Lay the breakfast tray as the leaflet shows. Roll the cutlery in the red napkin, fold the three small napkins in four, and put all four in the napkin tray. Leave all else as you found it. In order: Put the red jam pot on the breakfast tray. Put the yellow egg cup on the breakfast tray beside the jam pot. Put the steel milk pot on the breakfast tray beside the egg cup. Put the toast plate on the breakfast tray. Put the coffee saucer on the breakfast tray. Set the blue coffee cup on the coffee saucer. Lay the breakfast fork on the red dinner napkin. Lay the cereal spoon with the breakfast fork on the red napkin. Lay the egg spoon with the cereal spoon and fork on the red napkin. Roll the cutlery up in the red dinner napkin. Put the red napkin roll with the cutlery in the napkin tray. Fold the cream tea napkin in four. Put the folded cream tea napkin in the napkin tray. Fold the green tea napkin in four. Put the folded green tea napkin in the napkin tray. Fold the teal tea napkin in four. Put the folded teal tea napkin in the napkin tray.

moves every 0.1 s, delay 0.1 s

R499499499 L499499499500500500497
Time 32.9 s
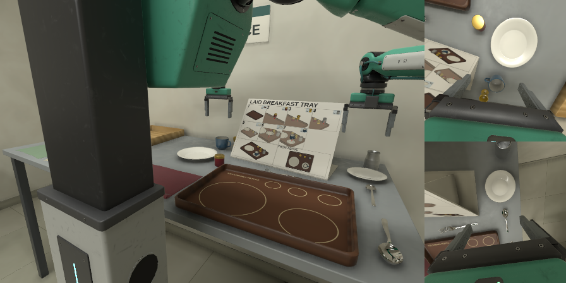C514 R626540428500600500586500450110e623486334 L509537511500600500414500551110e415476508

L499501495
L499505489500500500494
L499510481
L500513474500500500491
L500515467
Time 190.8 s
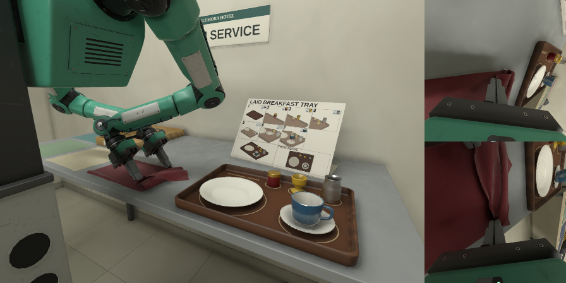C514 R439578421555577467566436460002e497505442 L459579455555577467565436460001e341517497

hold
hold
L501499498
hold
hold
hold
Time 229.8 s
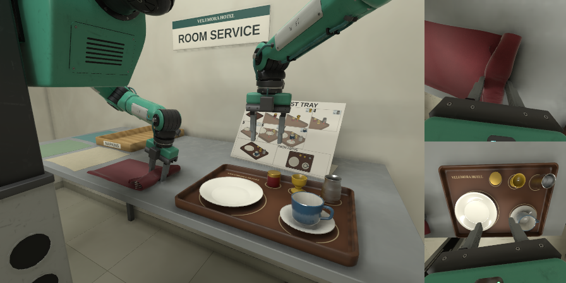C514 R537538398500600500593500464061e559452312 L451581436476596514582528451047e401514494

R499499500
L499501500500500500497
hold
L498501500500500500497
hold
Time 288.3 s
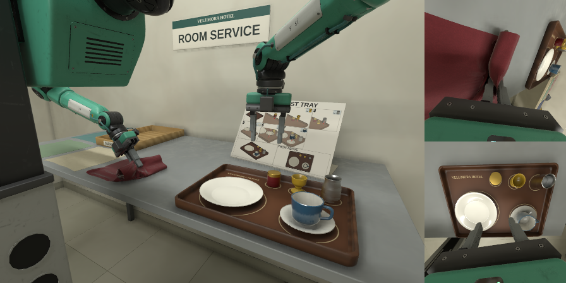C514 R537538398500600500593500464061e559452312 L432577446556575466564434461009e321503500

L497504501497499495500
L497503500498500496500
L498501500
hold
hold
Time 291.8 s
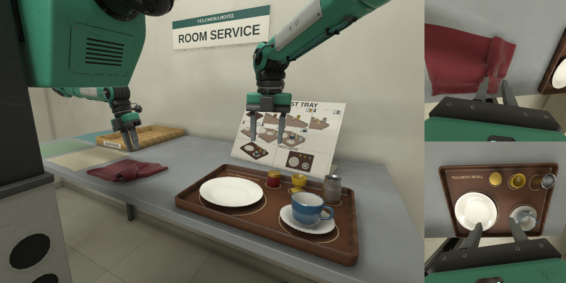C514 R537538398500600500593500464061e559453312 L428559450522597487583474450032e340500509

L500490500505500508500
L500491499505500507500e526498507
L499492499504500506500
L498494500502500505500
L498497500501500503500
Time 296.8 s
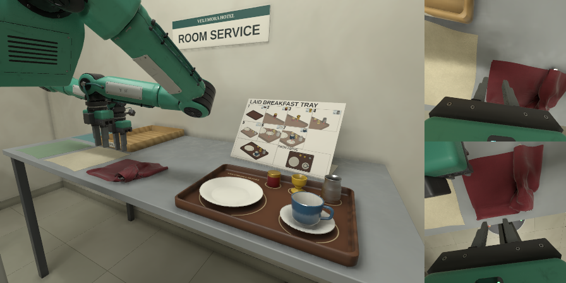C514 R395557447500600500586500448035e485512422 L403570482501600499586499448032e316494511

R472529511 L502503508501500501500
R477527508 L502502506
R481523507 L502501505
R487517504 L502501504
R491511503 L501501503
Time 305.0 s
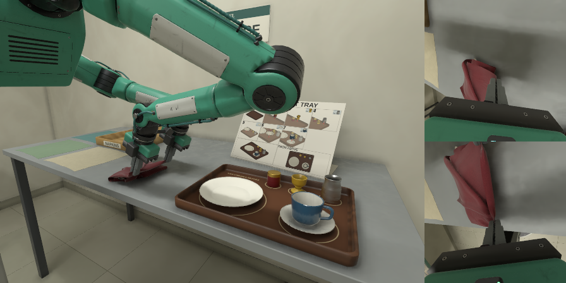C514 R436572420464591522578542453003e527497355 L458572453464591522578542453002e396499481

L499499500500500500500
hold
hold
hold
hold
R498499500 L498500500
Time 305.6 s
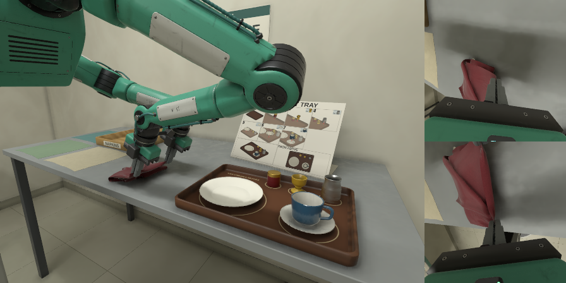C514 R436572420464591522578542453003e527497355 L458572453464591522578542453002e397499481

R497500501
R497500501
L498499500
hold
hold
hold
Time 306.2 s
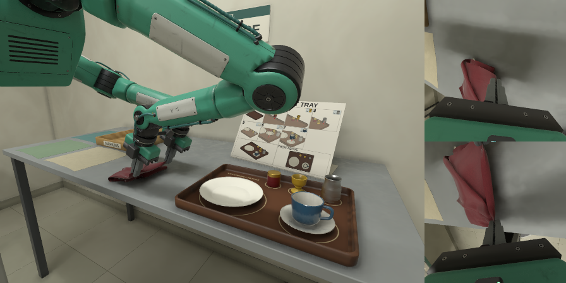C514 R435572420464591522578542453003e527498355 L458573453464591522578542453002e396499481

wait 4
R501504498 L501504499
R504508497 L502508498
R505511496 L503510497
R505511495 L504510497
R504511496 L504509498
R504509497 L502508499
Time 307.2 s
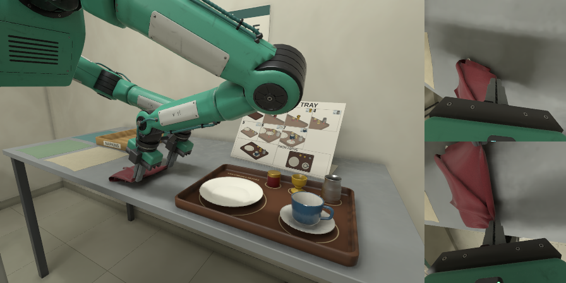C514 R438577419464591522578542454003e527497352 L460577452464591522578542453002e398501477

R502505498 L501504499
hold
L499499500
hold
hold
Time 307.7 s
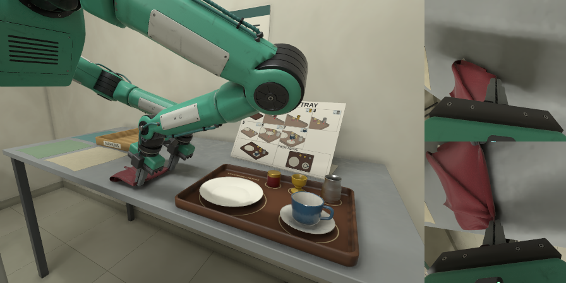C514 R439579418464591522578542454003e527497352 L461579452464591522578542453002e399502476

hold
hold
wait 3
R500499499500500500514 L500499499500500500513
R501499498 L501499498
hold
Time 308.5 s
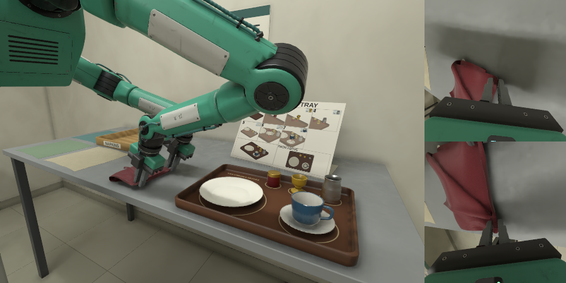C514 R439579418464591522578542453017e527497351 L461579452464591522578542453015e399502475

hold
R499500500
hold
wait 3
R501492498 L502491498
R505484496 L505482496500500500503
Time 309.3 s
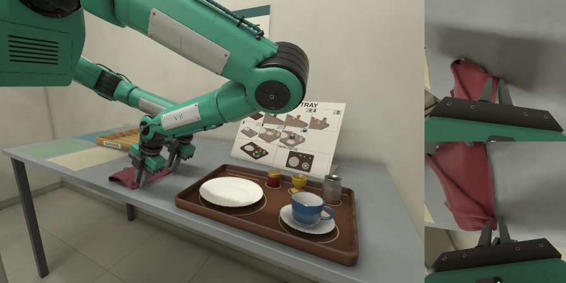C514 R439579418464591522578542453017e528496351 L461579452464591522578542453015e400501475

R509478494499500498500 L502475496499500497500
R513475492498500496504 L494473499497500494500
R518473490495500492500 L482473504494500490500
R524474489493500489508 L473475508491500486506
R526474488492500487500 L468477509490500484500
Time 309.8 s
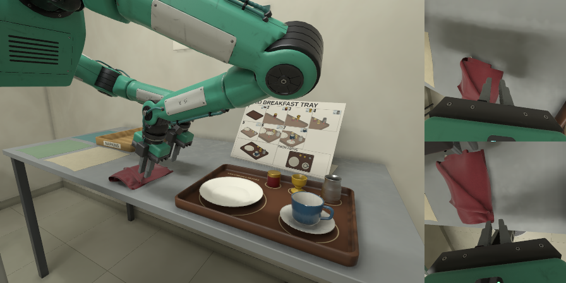C514 R447567414471594517581534452017e531487347 L458566452474595516582531451024e389498489

R526474487492500486511 L465478508491499485500
R524477487493500487500 L461483505493500489500
R522480488493500489500 L456490502495500492504
R518483490494500491500 L455495500497500495500
R515485493495500492503e504489505 L456499499498500496500
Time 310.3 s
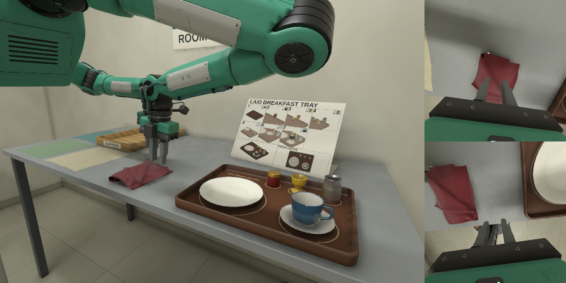C514 R460555407492600505585509449028e534479346 L439558455495600503586506449028e361498505

R510489495497500494500 L462500499498500498500
R507492496498500496500 L469500499498500498500
R504495497498500497500 L477499500
L483499499499500499503
L490500499
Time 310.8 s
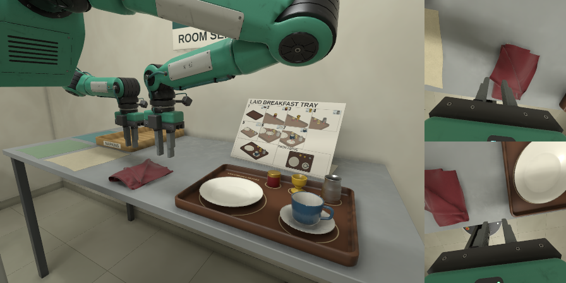C514 R465551405501600500586499449031e535477347 L422558455500600501586501448028e346499509

hold
hold
hold
hold
hold
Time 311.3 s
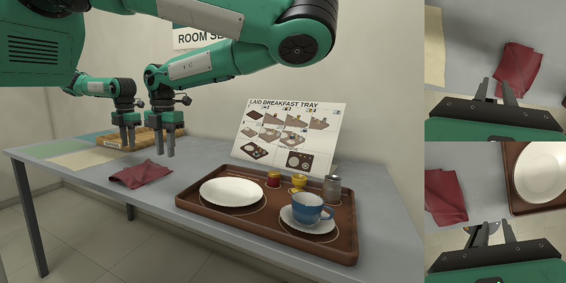C514 R465551405501600500586499449031e535477347 L421558455500600500586500448031e345499509

L498501500499500497500
L497503499497500494500
L495505499495500491500
L494506499494500489500
L494507498493500488500
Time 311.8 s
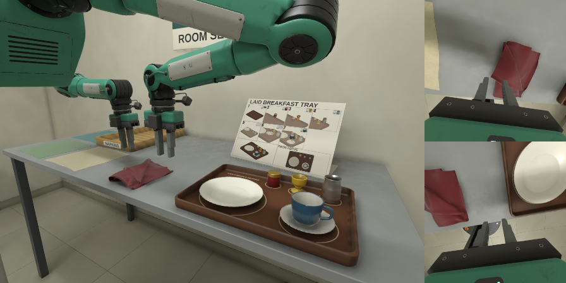C514 R465551405501600500586499449031e535477347 L420560455511599493585487449031e335501509

L495508498493499488497
L495508498493500487500e465503496
L494507498493500487500
L494507498493500487500
L494507498493500487500
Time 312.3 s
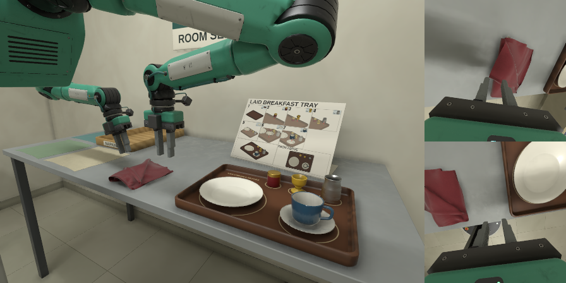C514 R465551405501600500586499449031e535477347 L417565454533593481579462452028e317503506

L495506499493500488500
L495506498493500488500
L495507498492500487500
L494506498493500488500
L494505499494499489500e480495495
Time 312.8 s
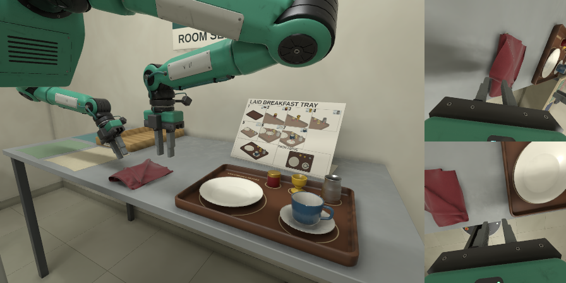C514 R465551405501600500586499449031e535477347 L415568453552580469568440459028e301504502

L495504499495500491500e486495497
L497503499496500493500e490497498
L498502499497500495500
L499501499498500497500
hold
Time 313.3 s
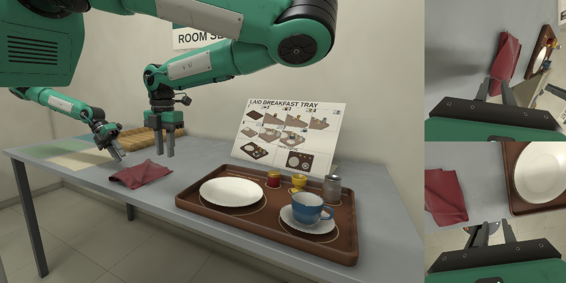C514 R465551405501600500586499449031e535477347 L414570453560571464561430464028e296502500

hold
hold
hold
L499499499
L499499498
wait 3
L502502499502500502500
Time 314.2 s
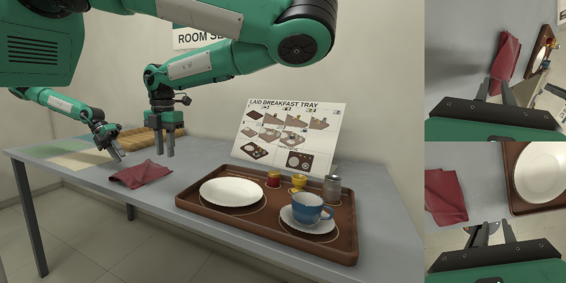C514 R465551405501600500586499449031e535477347 L414570453560571463561429464028e296502500

L504505498503500504500
L506507498503500505500
L506507498503500505503
L505507498503500505500
L505507498504500505500
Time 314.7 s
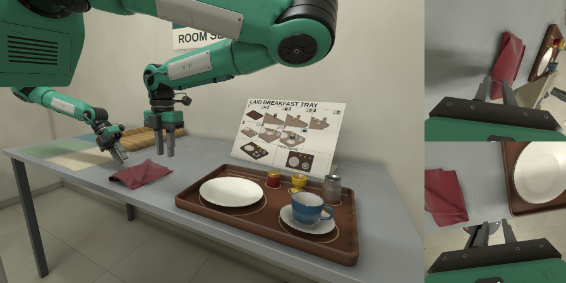C514 R465551405501600500586499449031e535477347 L416573452555577467566436460031e302506500

L505506498503500504500
L505506497502500503500
L504506498
L504506497
L503506497
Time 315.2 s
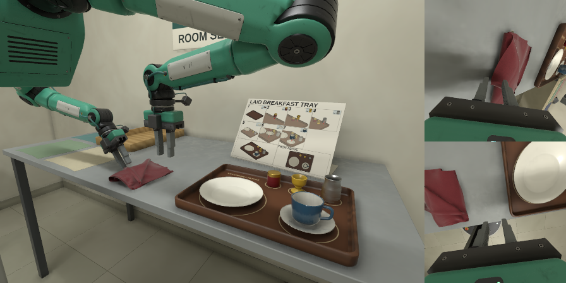C514 R465551405501600500586499449031e535477347 L419577451550581470569441458031e307510499

L503505497
L502503497
hold
hold
L499499500
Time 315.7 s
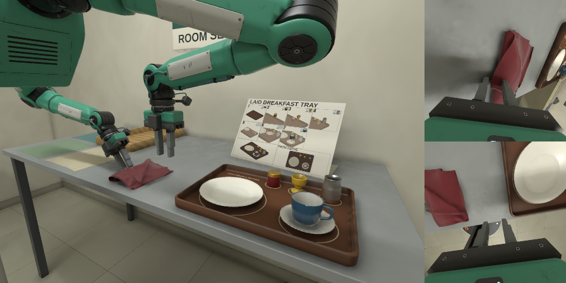C514 R465551405501600500586499449031e535477347 L420579450551581470569441458031e308511499

hold
hold
hold
L499499501
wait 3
L499500499500500500493
hold
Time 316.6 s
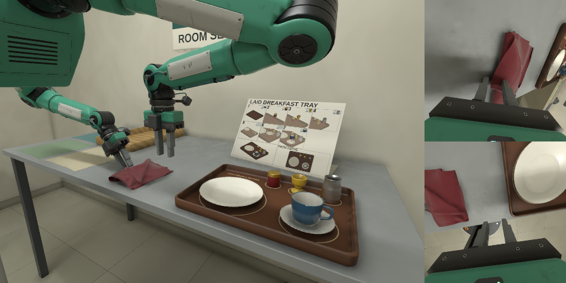C514 R465551405501600500586499449031e535477347 L420579451550581470569441458024e308511499

L500499499
hold
L499499499500500500494
hold
hold
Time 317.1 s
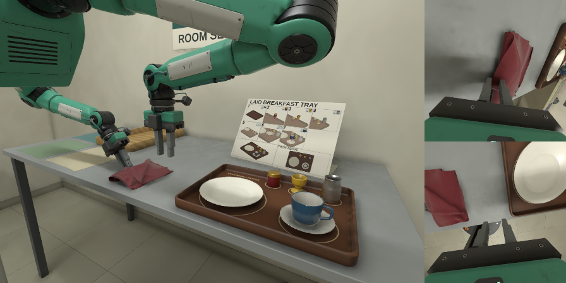C514 R465551405501600500586499449031e535477347 L420579451550581470569441458018e308511499

hold
L500499500500500500493
hold
hold
hold
L499499499500500500497
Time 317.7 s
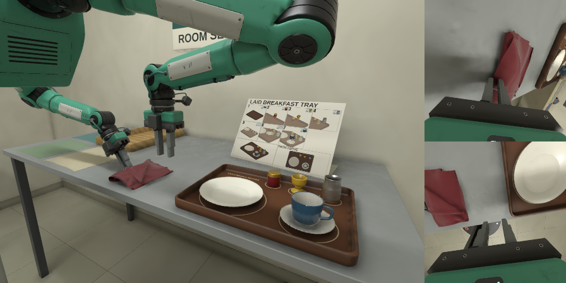C514 R465551405501600500586499449031e535477347 L421579451550581470569441458011e308511499

Le502497502
hold
hold
hold
L499499499500500500495
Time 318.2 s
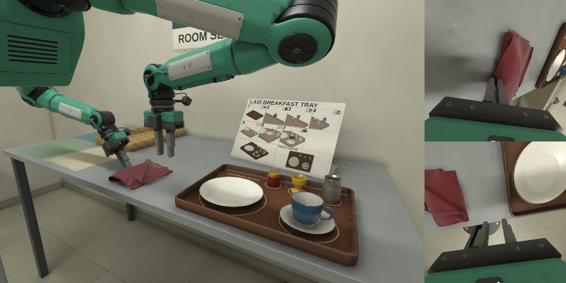C514 R465551405501600500586499449031e535477347 L421579451550581470569441458005e309510499

hold
hold
hold
hold
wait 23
L502492500502500502500
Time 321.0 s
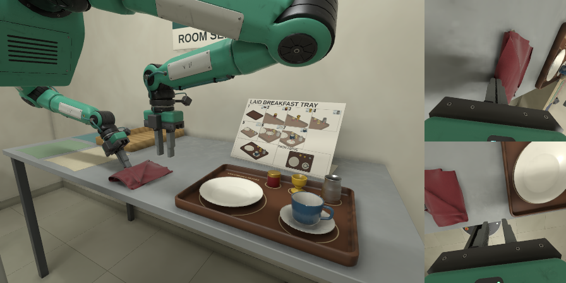C514 R465551405501600500586499449031e535477347 L420579451550581470569441458001e309510499

L504484501503500505500
L505479502504500506500
L506480501504500507500
L507482501505500508500e525493511
L508484501505500508500
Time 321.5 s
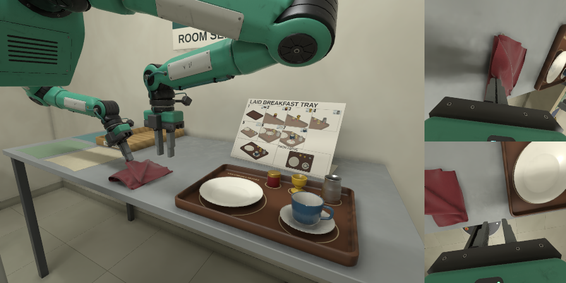C514 R465551405501600500586499449031e535477347 L424569452540589477576454454001e317508503

L510487501504500508500
L511490500504500508500
L512492500505500508500
L512492501505500507500
L512492501504500507500
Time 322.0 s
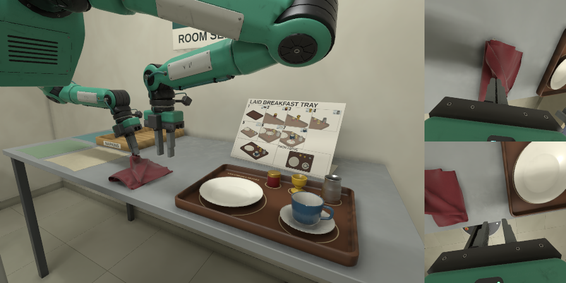C514 R465551405501600500586499449031e535477347 L431564452527595484581468451001e333506505

L511492501504500508500
L511492501504500508500
L511492501505500507500
L511494501505501507500
L511497500505500508500
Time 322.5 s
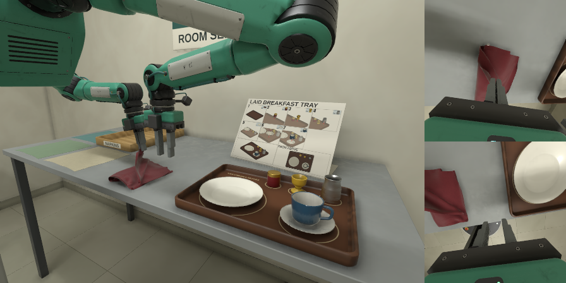C514 R465551405501600500586499449031e535477347 L437561453515598491584482449001e348504505

L512499500504500508500
L512501501504500507500
L511503501505500507500
L511505501505500507500
L512505501504500507500
